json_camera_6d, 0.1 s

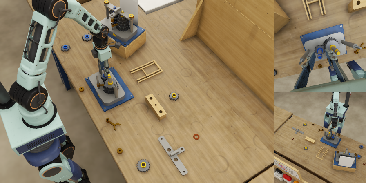R -176 -119 1508, 0 58 81, 50 71 -51, 42. Base. Camera 1301, 0 -58 -81
{"arm": {"position": [-0.176, -0.119, 1.508], "rotation": [0.869, -0.401, 0.291, 0.495, 0.706, -0.506], "gripper": 0.042}, "base": [0.000, 0.000, 0.000]}

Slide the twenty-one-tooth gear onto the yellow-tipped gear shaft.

{"arm": {"position": [-0.170, -0.131, 1.465], "rotation": [0.869, -0.399, 0.294, 0.495, 0.706, -0.507], "gripper": 0.042}, "base": [0.000, 0.000, 0.000]}
